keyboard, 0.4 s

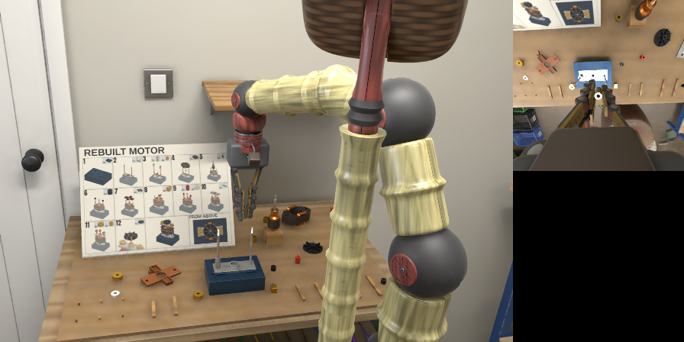R -3 555 1060, -1 100 0, 97 1 22, 12. Base. Camera 766, 2 39 92, 100 -5 0

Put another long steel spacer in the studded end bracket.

> d16 r1 w4 x5
